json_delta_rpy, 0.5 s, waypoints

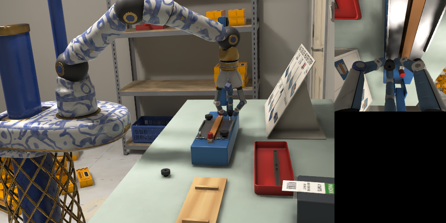R 592 79 971, -2 7 -100, -90 42 5, 20, tips 0 -19 146, 15 8 145, -16 8 146. Base. Camera 763 -1236 1367, -28 92 -28, 96 27 -7

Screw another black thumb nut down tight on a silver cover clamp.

{"arm": {"position": {"x": -0.9, "y": -0.6, "z": -5.1}, "grip": 0.04, "thumb": {"thumb_x": 0.0, "thumb_y": 12.6, "thumb_z": -5.5}, "index": {"index_x": -13.3, "index_y": -8.3, "index_z": -7.4}, "middle": {"middle_x": 12.9, "middle_y": -9.0, "middle_z": -6.8}}, "base": {"forward": 0.1, "left": 0.6, "turn_left": 0.0}}
